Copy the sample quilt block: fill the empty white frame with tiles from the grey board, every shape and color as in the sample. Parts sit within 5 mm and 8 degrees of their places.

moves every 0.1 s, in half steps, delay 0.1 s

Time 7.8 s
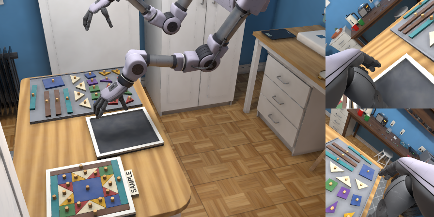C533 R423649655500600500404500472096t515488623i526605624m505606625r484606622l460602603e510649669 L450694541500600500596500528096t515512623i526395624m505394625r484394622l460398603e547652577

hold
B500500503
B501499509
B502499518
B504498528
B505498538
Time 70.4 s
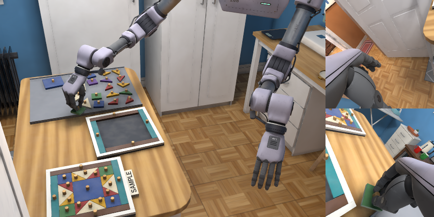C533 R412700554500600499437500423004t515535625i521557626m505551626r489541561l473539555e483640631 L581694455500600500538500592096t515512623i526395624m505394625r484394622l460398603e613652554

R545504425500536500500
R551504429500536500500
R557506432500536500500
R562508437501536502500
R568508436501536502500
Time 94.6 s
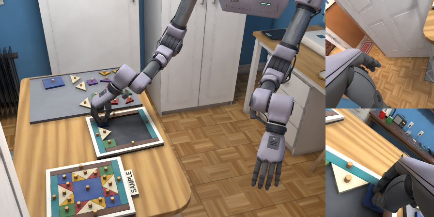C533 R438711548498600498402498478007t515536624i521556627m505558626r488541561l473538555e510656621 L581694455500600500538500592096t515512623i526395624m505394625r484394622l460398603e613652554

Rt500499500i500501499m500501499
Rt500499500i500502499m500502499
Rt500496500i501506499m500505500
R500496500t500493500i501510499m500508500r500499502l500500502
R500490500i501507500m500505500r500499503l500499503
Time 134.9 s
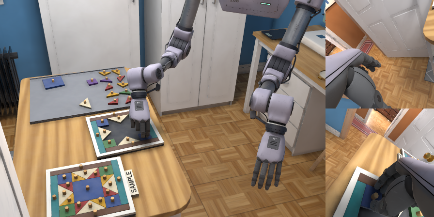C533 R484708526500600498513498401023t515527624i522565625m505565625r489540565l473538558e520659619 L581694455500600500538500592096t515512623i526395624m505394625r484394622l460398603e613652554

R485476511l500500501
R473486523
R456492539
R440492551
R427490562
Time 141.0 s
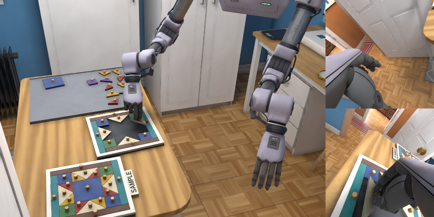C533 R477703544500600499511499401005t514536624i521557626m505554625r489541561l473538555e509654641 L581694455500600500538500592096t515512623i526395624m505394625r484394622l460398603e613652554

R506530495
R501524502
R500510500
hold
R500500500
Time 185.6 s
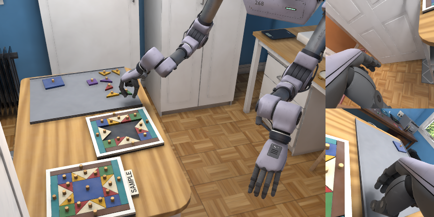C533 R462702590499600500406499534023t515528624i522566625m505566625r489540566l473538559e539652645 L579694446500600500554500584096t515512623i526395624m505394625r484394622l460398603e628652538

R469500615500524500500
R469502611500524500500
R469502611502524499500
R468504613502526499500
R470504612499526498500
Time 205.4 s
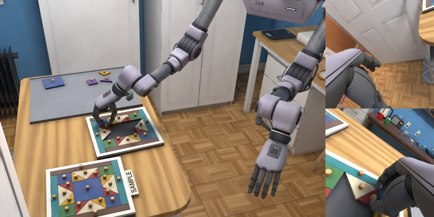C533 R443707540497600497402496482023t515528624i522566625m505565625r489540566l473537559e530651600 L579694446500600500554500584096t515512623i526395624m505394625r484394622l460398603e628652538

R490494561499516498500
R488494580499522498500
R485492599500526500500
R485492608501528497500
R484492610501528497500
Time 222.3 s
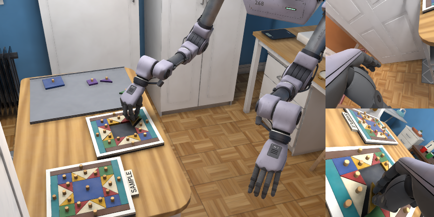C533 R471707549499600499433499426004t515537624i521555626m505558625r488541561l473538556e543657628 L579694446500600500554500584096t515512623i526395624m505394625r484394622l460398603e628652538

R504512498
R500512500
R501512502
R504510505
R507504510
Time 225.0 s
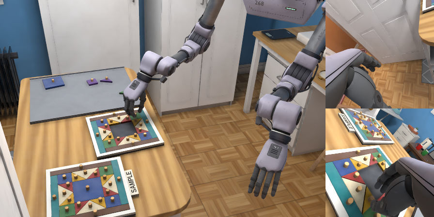C533 R474702551499600500431499428023t515528624i522566625m505566625r489540566l473538559e543657631 L579694446500600500554500584096t515512623i526395624m505394625r484394622l460398603e628652538

hold
hold
B501499500
B506495500
B515486500
B527477500
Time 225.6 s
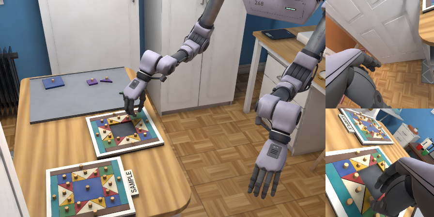C533 R472702550500600500431500428023t515528624i522566625m505566625r489540566l473538559e539657630 L577694446500600500554500584096t515512623i526395624m505394625r484394622l460398603e624652537

B536468500
B544462500
B547459500
B549458500
B546460500
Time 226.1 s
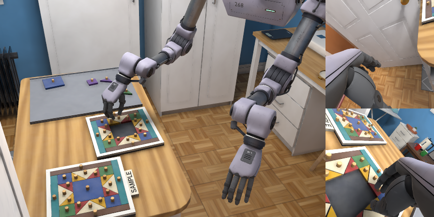C533 R450702544499600500431500428023t515528624i522566625m505566625r489540566l473538559e519657624 L555694439500600500554500584096t515512623i526395624m505394625r484394622l460398603e604652531

B540465500
B530473500
B519483500
hold
hold
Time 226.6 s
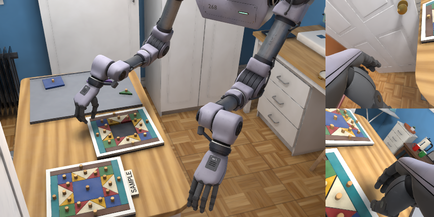C533 R425702537500600500431500428023t515528624i522566625m505566625r489540566l473538559e494657617 L530694432500600500554500584096t515512623i526395624m505394625r484394622l460398603e579652524

hold
hold
hold
hold
hold
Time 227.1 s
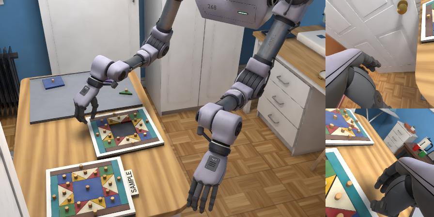C533 R426702537500600500431500428023t515528624i522566625m505566625r489540566l473538559e495657617 L531694432500600500554500584096t515512623i526395624m505394625r484394622l460398603e580652524

R491498515500504500500
R479498531500510500500
R467496552500516500500
R460496566500520500500
R452494579500522500500
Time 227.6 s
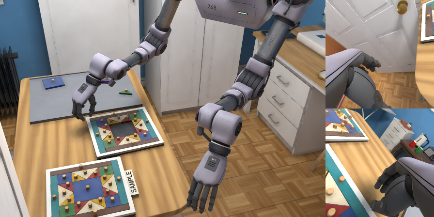C533 R421701544500600500425500434023t515528624i522566625m505566625r489540566l473538559e490653626 L531694432500600500554500584096t515512623i526395624m505394625r484394622l460398603e580652524

R445494586500526500500
R441494593500528500500
R443498592500528500500
R442498594500528500500
R443500592500528500500
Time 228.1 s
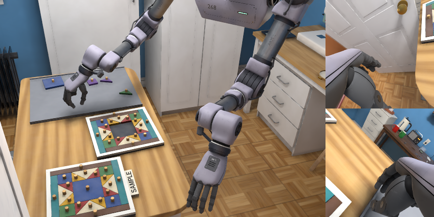C533 R406700567500600500412500453023t515528624i522566625m505566625r489540566l473538559e478639644 L531694432500600500554500584096t515512623i526395624m505394625r484394622l460398603e580652524

R444500589500526500500
R444502589500526500500
R441502593503528501500
R443506592503528501500
R444508589500528500500
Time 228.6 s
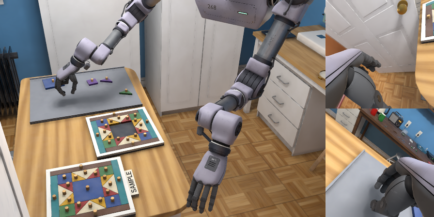C533 R393700588500600500404500474023t515528624i522566625m505566625r489540566l473538559e470627652 L531694432500600500554500584096t515512623i526395624m505394625r484394622l460398603e580652524

R444508589500528500500
R443508592500528500500
R445510591501526502500
R442512590501526502500
R444514589503528501500
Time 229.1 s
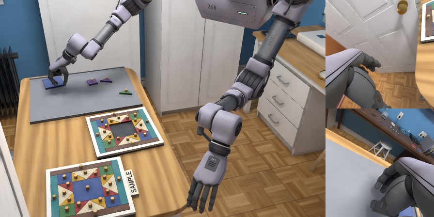C533 R376703613500600499400500500023t515528624i522566625m505566625r489540566l473538559e464621653 L531694432500600500554500584096t515512623i526395624m505394625r484394622l460398603e580652524

R448514583502526499500
R454512573500522500500
R463510559501518502500
R474508540503512501500
R487506519503506501500
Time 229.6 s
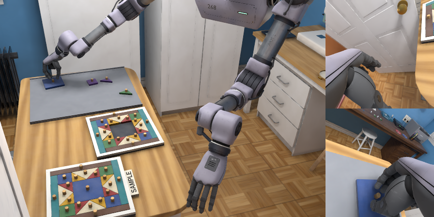C533 R364706632500600500402500520023t515528624i522566625m505566625r489540566l473538559e461625645 L531694432500600500554500584096t515512623i526395624m505394625r484394622l460398603e580652524

hold
hold
R502500499500500500500
hold
hold
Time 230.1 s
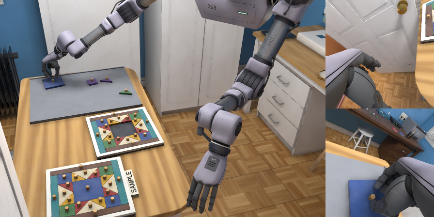C533 R363706634500600500402500522023t515528624i522566625m505566625r489540566l473538559e461626644 L531694432500600500554500584096t515512623i526395624m505394625r484394622l460398603e580652524

hold
hold
hold
R502500499
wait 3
R498512501t500501500i500499500m500499500
R498526501t500504500i500496500m500496500
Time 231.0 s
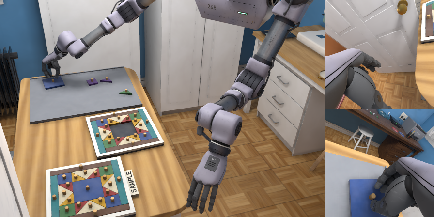C533 R363706634500600500402500521023t515528624i522566625m505566625r489540566l473538559e461626643 L531694432500600500554500584096t515512623i526395624m505394625r484394622l460398603e580652524

R500528500i500496500m500496500
R500518500t500504500i500496500m500496500
R500508500t500503500i500496500m500496500
Rt500503500i500495500m500496500
Rt500503500i500495500m500495500
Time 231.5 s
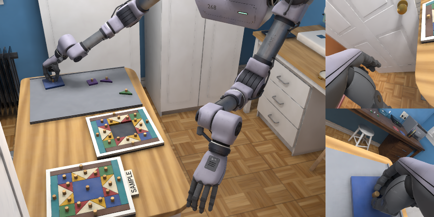C533 R363711634500600500402500522013t515533624i522561625m505560625r489540566l473538559e462629639 L531694432500600500554500584096t515512623i526395624m505394625r484394622l460398603e580652524

Rt500503500i500495500m500495500
Rt500502500i500499500m500495500
Rt500499500m500495500
Rt500503499i500496499m500500499
Rt501506499i500495499m500500499r500500498l500500498
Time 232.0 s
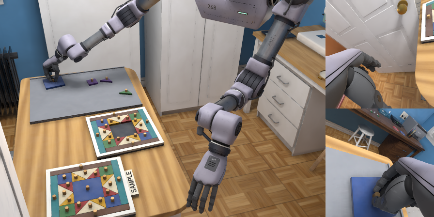C533 R363711634500600500402500522006t515534624i521558626m505553626r489540566l473538559e462629639 L531694432500600500554500584096t515512623i526395624m505394625r484394622l460398603e580652524

Rt501505499r500500497
Rr500500497l500500497
Rr500500497
R500498500r500501498l500501498
R498490501
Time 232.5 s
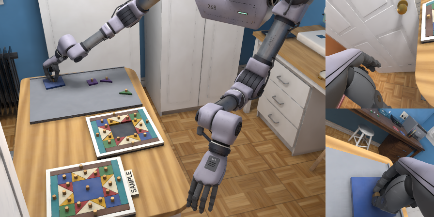C533 R363711634500600500402500522005t515535624i521557626m505554625r489541561l473538556e462629639 L531694432500600500554500584096t515512623i526395624m505394625r484394622l460398603e580652524

R498478501
R498458501
R502448499
R512460488500494500500t500505499r500500499
R527484472498488501500t500506498i500495498l500500499
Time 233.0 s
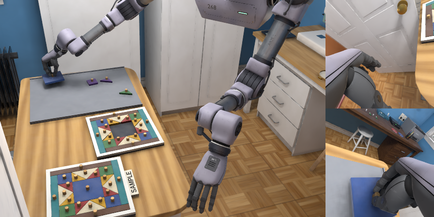C533 R364702633500600501402499520005t515535624i521557626m505554625r488541561l473539555e461621649 L530694432500600500554500584096t515512623i526395624m505394625r484394622l460398603e580652524

R547496453497480499500r500500499
R561496440499474498500t501506498r500500499
R572494426499468498500
R580496420499466498500
R585496416499464498500
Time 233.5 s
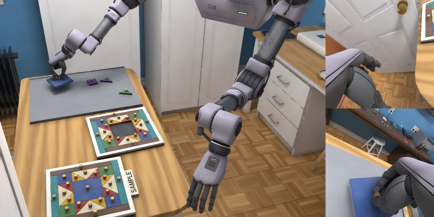C533 R380701617500600500400500497005t514536624i521557626m505554625r488541559l473539554e463611659 L531694432500600500554500584096t515512623i526395624m505394625r484394622l460398603e580652524

R585496416497462499500
R582496415497462499500
R580498415499464498500
R582498415499464498500
R584498414497462499500
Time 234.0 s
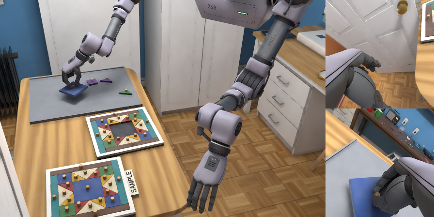C533 R401700596500600500406500466005t514536624i521557626m505554625r488541559l473539554e467611662 L531694432500600500554500584096t515512623i526395624m505394625r484394622l460398603e580652524

R579500418498464501500
R582500415500464500500
R584502414500464500500t502505499l500501499
R583502416499464498500
R583504416499464498500
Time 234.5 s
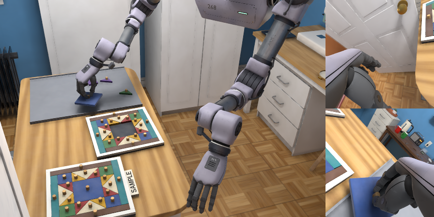C533 R421700577500600500420499440005t515535624i521557626m505554625r488541559l473539554e477625661 L531694432500600500554500584096t515512623i526395624m505394625r484394622l460398603e580652524

R581504417500464500500
R582504415498462501500
R582504415499462498500
R582506415499464498500
R581506417500464500500
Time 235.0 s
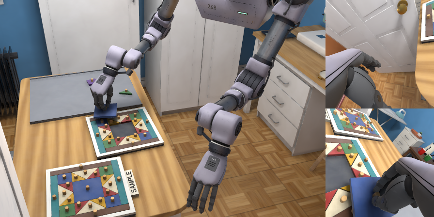C533 R444701554500600499445500417005t515535624i521557626m505554625r488541559l472539553e501650643 L531694432500600500554500584096t515512623i526395624m505394625r484394622l460398603e580652524

R577506423500466500500
R568506432500470500500
R551504448499476498500
R537506461499482498500
R520518480
